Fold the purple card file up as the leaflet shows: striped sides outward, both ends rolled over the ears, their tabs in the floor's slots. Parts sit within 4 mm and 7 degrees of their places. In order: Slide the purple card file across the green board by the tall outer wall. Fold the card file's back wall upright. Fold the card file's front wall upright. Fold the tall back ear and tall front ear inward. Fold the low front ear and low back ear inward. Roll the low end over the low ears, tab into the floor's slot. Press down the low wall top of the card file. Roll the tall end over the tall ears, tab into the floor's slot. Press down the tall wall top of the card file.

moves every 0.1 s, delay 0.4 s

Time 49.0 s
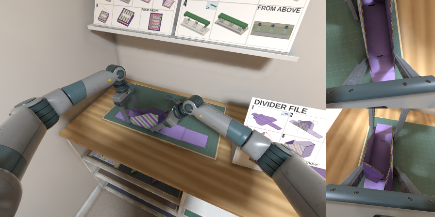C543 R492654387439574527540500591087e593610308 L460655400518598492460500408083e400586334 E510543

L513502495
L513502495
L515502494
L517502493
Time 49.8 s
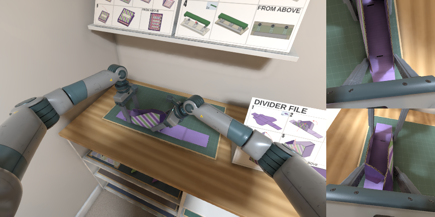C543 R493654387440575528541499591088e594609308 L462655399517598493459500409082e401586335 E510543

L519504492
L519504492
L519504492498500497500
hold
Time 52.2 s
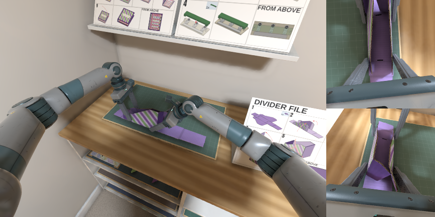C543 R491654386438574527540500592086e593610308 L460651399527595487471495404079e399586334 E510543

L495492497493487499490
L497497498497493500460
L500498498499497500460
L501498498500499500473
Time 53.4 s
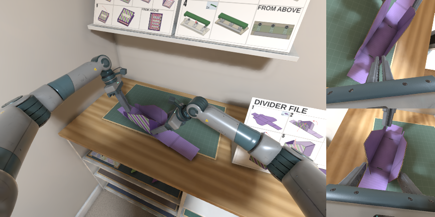C543 R494650379440574529543500590108e600610305 L456642398536591480499479402024e395583333 E510543

R507504491492507489500 L509499503506521491539
R507506490490509485500 L509501502506521491500
R506506491489511483500 L510504500506521490500
R506506492489511483500 L511507499506521490500
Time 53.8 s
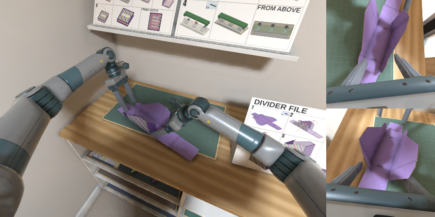C543 R496650377441575529544500590118e601610304 L459637401533590473475481405103e404578338 E510543

R506507493489510482500 L512512496505518489500
R505507493489509483500 L514517493503515489500
R503506494490507484500 L516524489499509490500
R502505496492506487500 L518530486496505491493
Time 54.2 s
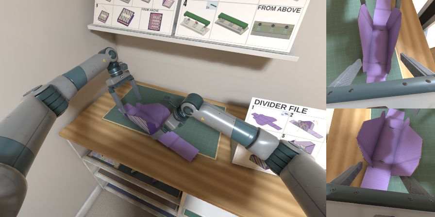C543 R498652374456586526553502585118e598607308 L462637402536589471452491413128e408578340 E510543

R501503498494503490500 L519533483494502491500
R500502499495501493497 L519532483493501491486
L516526485493500491500
R500500500498500497500 L513519488494500493500
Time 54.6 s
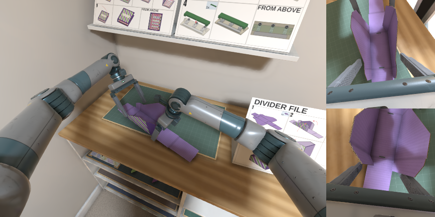C543 R500654373475595518561501579118e589601314 L466643400542585467438500422128e412582340 E510543

L508511492496499495500
R500500499 L505504494
hold
L501498498500500500474
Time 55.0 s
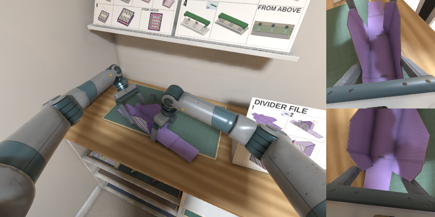C543 R499655373483598514563500578115e583598317 L471653396550577460437500422110e418588340 E510543

hold
hold
hold
hold
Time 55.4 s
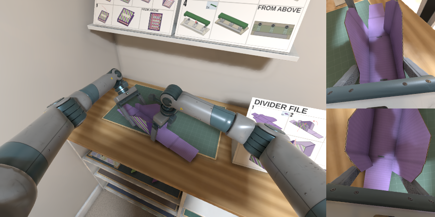C543 R499656373484598513563500578115e581598318 L473656394552574458437500422109e420591340 E510543

L500499497500500500495
hold
hold
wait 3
L500499497
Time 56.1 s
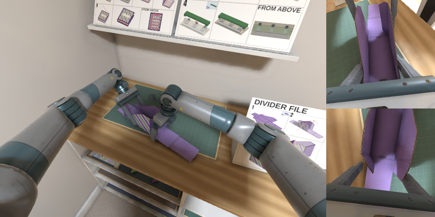C543 R499656373484598513563500578115e581598318 L473656394552574458437500422088e420590340 E510543

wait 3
R500499499500500500485
R500499499500500500460
R499499500
R498499500500500501482
R497499502
R496499502500500501485
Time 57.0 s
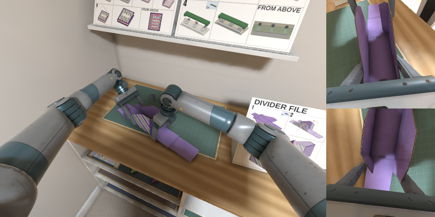C543 R499656373484598513563500578087e581598318 L473656394552574458437500422088e420590340 E510543

R495499503
R495499502500500500486
R496499502
R497499502500500500493
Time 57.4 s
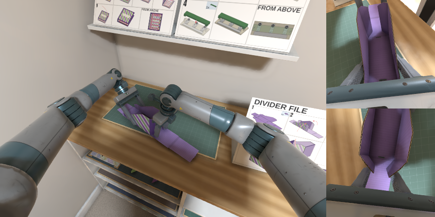C543 R499656374484598513563500578045e581598318 L472656394552574458437500423088e420590340 E510543

R496498503
R495498504501500500497
R493498506
R491499507501500500495
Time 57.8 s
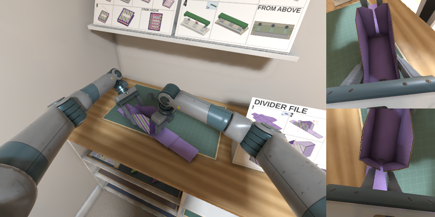C543 R497656375484598513563500578021e579597319 L472656394552574458437500422088e420590340 E510543

R490499508
R489499509
R488498509
R488498509500500501504
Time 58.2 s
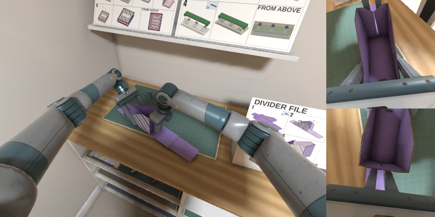C543 R495656376484598513563500578013e577596319 L472656394552574458437500422088e420590340 E510543

R488498508
R490499507501500501518
R494499505
R497499502501500500510
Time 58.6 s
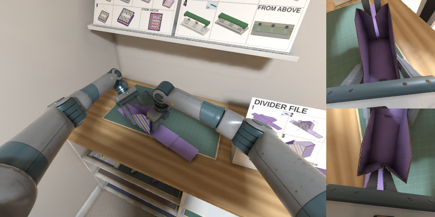C543 R492656379484598513563500578015e572595320 L472656394552574458437500422088e420590340 E510543

R499499501
R500499500500500500500
hold
hold
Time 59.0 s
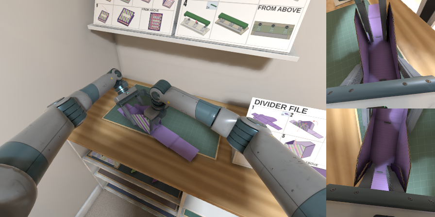C543 R489656381484598513563500578044e568594321 L473656394552574458437500422088e420590340 E510543

R501499498500500500494
R503499497500500500490
R509499492500500500490
R515499488500500501490
R522499482502500503488
R525498479505500507504
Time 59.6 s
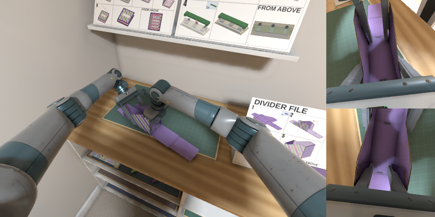C543 R488656382484598513563500578043e567594321 L473656394552574458437500422088e420590340 E510543

R523498480509500511500
R519497484512500515528
R512497489513500517500
R506497494514500518523
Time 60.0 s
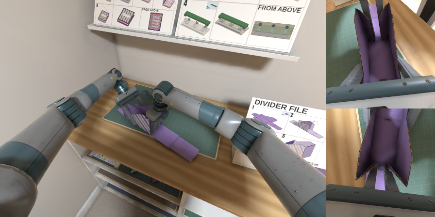C543 R492655379483598514563500578021e573595320 L473656394552574458437500422088e420590340 E510543

R501497498515500519500
R498497500515500518527
R496497503513500516500
R492497506510500512506
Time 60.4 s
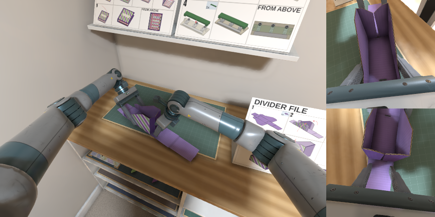C543 R498655374470592525563500578056e590603313 L472656394552574458437500422088e420591340 E510543

R482498514
R472499522503500504500
R465500528
R463501529501500501493
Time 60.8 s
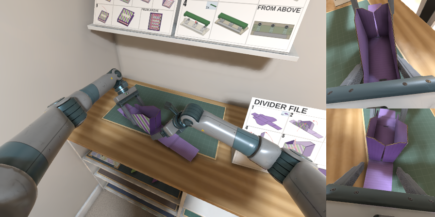C543 R498654374453580538563500578107e601612303 L472656394552574458437500422088e420590340 E510543

R465502528
R469502525
R478501517
hold
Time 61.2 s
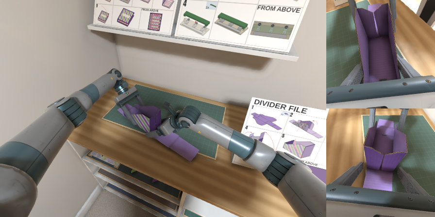C543 R491654380448574542563500578113e595614304 L472656394552574458437500422088e420591340 E510543

R496499502
R500499500501500500478
hold
hold
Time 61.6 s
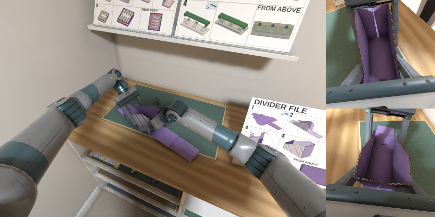C543 R480655388448574542563501578106e583612309 L473656394552574458437500422088e420591340 E510543

hold
hold
hold
L501499498500500501527
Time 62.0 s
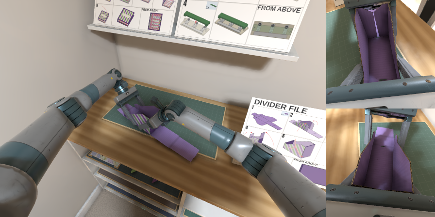C543 R479655389448574542563500578088e582612309 L473656394552574458437500422088e420591340 E510543

hold
L501498498
hold
L495497502503500502500
L485496510506500507500
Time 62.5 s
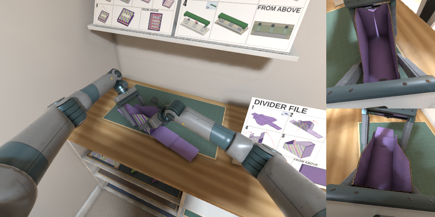C543 R479655389448574542563500578088e582612309 L473656394552574458437500422115e420591340 E510543

L476496518510500511500
L472495522512500515500
L471497523514500516500
L471497524515500518500
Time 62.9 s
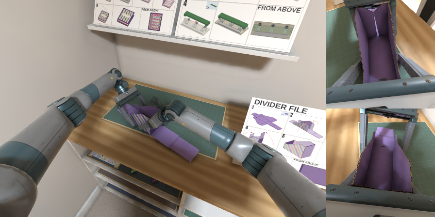C543 R479655389448574542563500578088e582612309 L472656395551575459437500422115e420590340 E510543

L471499523515500518500
L472500522515500518500
L476500518513500515500
L483501513510500512500
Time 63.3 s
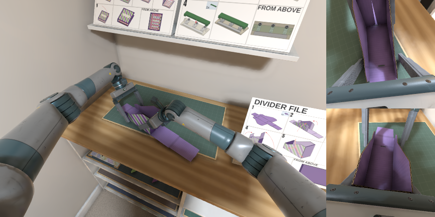C543 R479655389447574542563500578088e582612309 L463655402538587469437500422115e416586340 E510543

L490501507506500508494
L495500503
L499499500502500502474
hold
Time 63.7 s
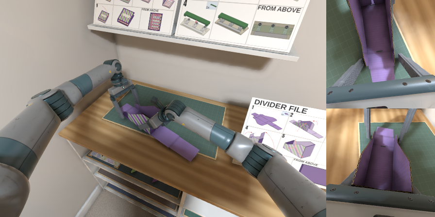C543 R479655389448574542563500578088e582612309 L454655409521596483437500422115e411582340 E510543

L502499497501500500482
L504499496500500500500
L505499495500500500490
L507498494500500500490
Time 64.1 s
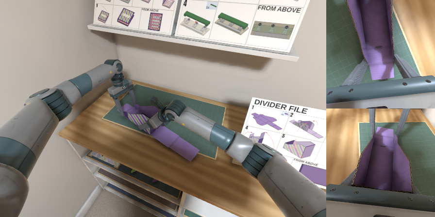C543 R479655389447574542563500578088e582612309 L452656410516598487437500422085e410582340 E510543

L506498494500500500490
L506498495500500500490
L505499495500500500490
L504499496500500500478
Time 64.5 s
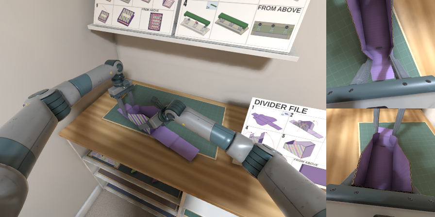C543 R479655389447574542563500578088e582612309 L453656410516598487437500422057e410582339 E510543

L506499494500500500490
L508499492500500499490
L511499490500500499483
L514499487
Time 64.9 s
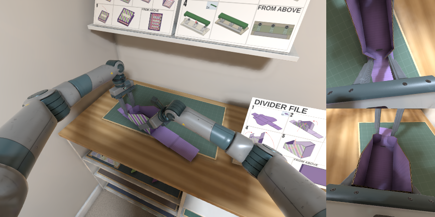C543 R479655389448574542563500578088e582612309 L454656409516598487437500422047e409582339 E510543

L515498487500500500503
L515498486
L514498488499500500513
L513499489
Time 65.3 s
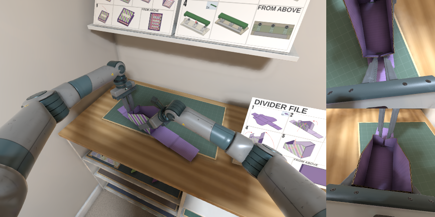C543 R479655389448574542563500578088e582612309 L457656407516598487437500422020e408583339 E510543

L509499492499500500513
L506499494500500500500
hold
hold
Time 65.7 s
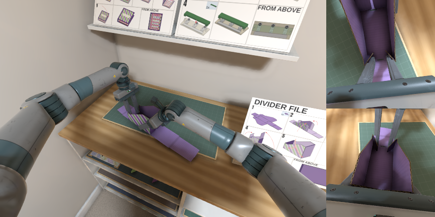C543 R479655389448574542563500578088e582612309 L461656403516598487437500422036e407584338 E510543

L500499499500500500490
L499499500
L495499504500500500490
L488499509500500500490
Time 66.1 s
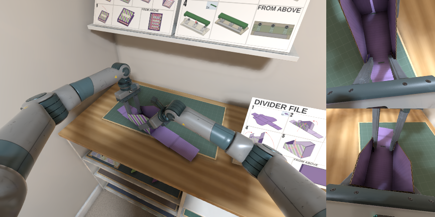C543 R479655389447574542562500578088e582612309 L463656402516598487437500422049e407584338 E510543

L482497515500500499490
L477495518499500498486
L479494517498500497500
L486495510
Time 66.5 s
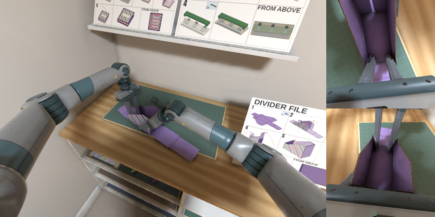C543 R479655389447574542563500578088e582612309 L462656403516598487437500422028e407584338 E510543

L494497504
hold
hold
hold
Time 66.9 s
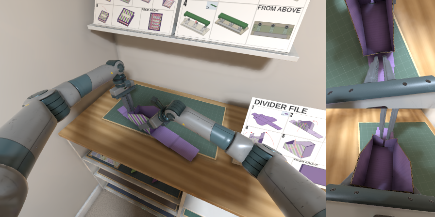C543 R479655389447574542563500578088e582612309 L455655408518597485437500422015e409582339 E510543

hold
hold
hold
L501498499
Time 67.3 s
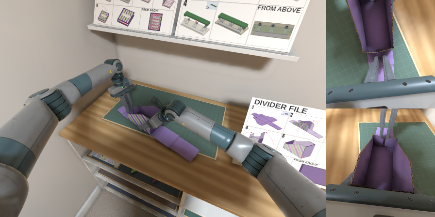C543 R479655389447574542563500578088e582612309 L454655409519597485437500422015e410582340 E510543

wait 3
R501498498 L498493500497493499500
R502497497 L496487502494485499496
R505494494500499500500 L495480500491479498500
R508491490500498500500 L497477497490477498495
R512488486 L498476492490477498500
R513487483500497500500 L500477489490477499500
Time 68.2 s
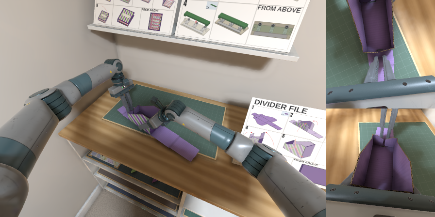C543 R479655389448574542563500578088e582612309 L454654409519597484438500422015e410581340 E510543

R514489482500497500500 L500480488490477499500
R514490482499496500500 L500483488489477499494
R515491482 L498487488489477499500
R515492482500497500500 L498490488488478499500
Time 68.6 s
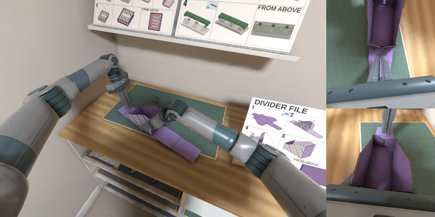C543 R481654387447574542562500579088e585612308 L453648409526595480458492410007e410579340 E510543

R515493482500497500500 L497492489488478499500
R515494481500496500500 L495494489488478499500
R516494480500496500500 L493497489488478499500
R516494480500496500500 L492498489487478499500
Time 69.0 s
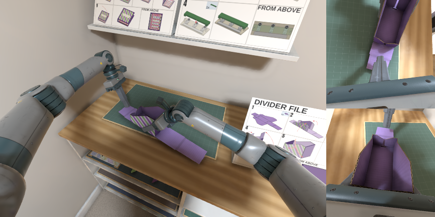C543 R485650382446574540559500581088e591612307 L452643406532592477482482403000e406578339 E510543

R517494479500496500500 L493500487487479499500
R518495479500496500500 L494501486486479499500
R519495478500496500500 L497503482486479499500
R518496477500496500500 L500503480486479499500
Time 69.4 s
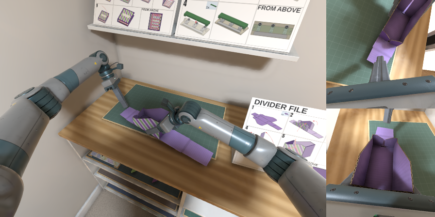C543 R490649376445574538556500583088e598611305 L451641403539588474506469405000e403579338 E510543

R516497481 L503505481486479500500
R511498485499497500500 L504507484485480501500
R507498491 L504510489484481501500
L503513494484482501500
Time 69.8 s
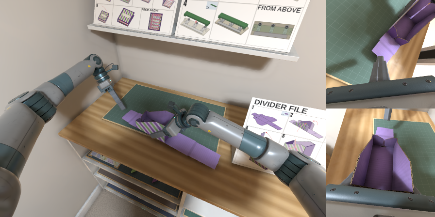C543 R495647370443574536553500585088e605611301 L449642399547583471527455415000e399582335 E510543

R502499498500500500500 L502516497484483501500
L502518497484483501500
L503520497484484502500
L503520496485485502500
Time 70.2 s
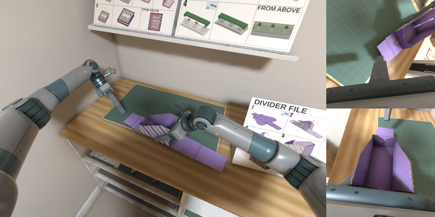C543 R500647365442574533550500587088e610611299 L449644394553579469545443431000e395585332 E510543

L503514497489489502500
hold
hold
hold
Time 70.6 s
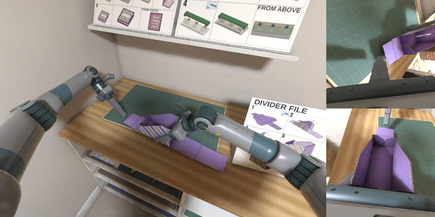C543 R500646365442574533550500587088e611611298 L450650394559573466556433452000e398588332 E510543

hold
L510500493
L518500488
L521499486
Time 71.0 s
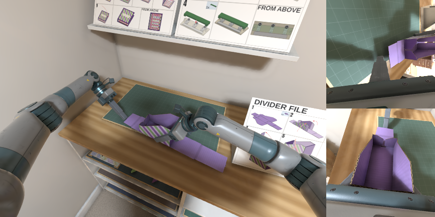C543 R500647365442574533550500587088e611611298 L450654393561571464561429465000e401590333 E510543

L517496487
L512489491
L509482494
R498499504 L509473497500499499500e497496500
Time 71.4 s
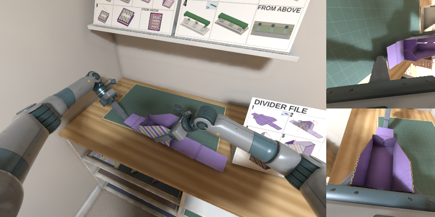C543 R500647365442574533550500587088e611611298 L453654391561571464562430465000e400591332 E510543

R496501509501498500500 L508466500
R492504519500497500500 L508465505500497500500
R488507529500495500500 L508468510500496500500
R485510538500494500500 L510476515500494500500
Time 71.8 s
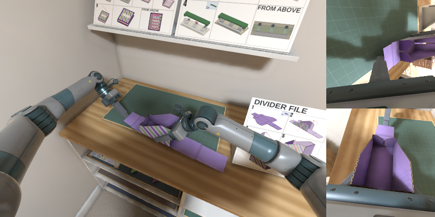C543 R500647365442574533550500587088e611611299 L457651389561571465562430465000e397592330 E510543

R483512542501494500500 L512484517500494499500
R484512540501495500500 L514493515500494500500
R486511534501496500500 L516499512500495500500
R491510523 L516503506501496503500
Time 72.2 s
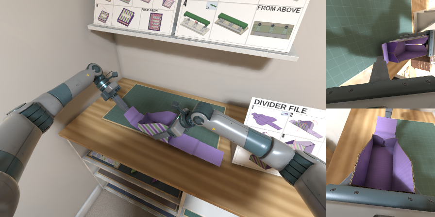C543 R497648371441574531546500589088e607610301 L459641392562571467563430467000e396589331 E510543

R496509513 L516505500503498505510
R499507505 L514505496505499510507
R501505501 L511504495507499513516
L507504495507500515500
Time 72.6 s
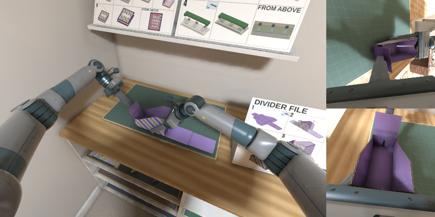C543 R492653384439574527540500591088e598607308 L463639397564571471565429471000e399587333 E510543

L505505497507500515500
L505508497507500516500
L506509497508500517505
R500499499 L506508496508500517500
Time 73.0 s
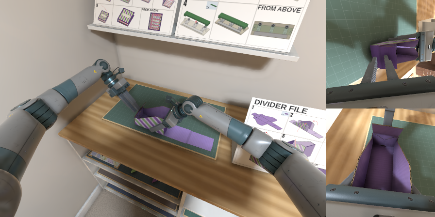C543 R491655386439574527540500592088e594607309 L468641396557579476572438468026e399587333 E510543

L504506497507500515500
L503506497506500515500
R500499499500499500510 L503506498506500515500
R500499499500499500504 L503509498507500516500
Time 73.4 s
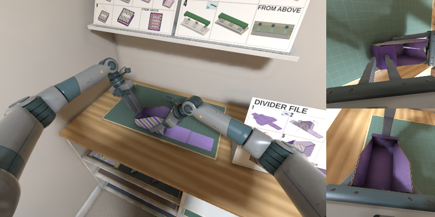C543 R491655386439575527540500592088e594608309 L469644396541589482582455464031e398585333 E510543

L503512498508500517500
L504513497508500518500
L504512497508500518500
L503509498507500515500
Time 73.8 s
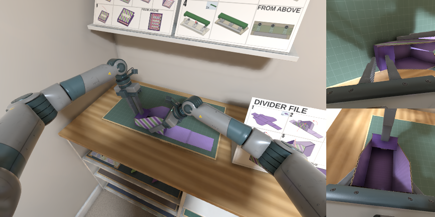C543 R491655386439574527540500592098e594608309 L470646395525596489588472462031e400583335 E510543

L502507498505500510500
hold
L500502499501500502493
L498501500
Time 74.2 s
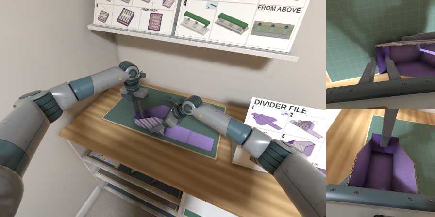C543 R491656386439575526540500592092e594607309 L470650395507600497591493460031e404582337 E510543

L497500501500500500490
L495500501
L494499502500500500497
L495499501
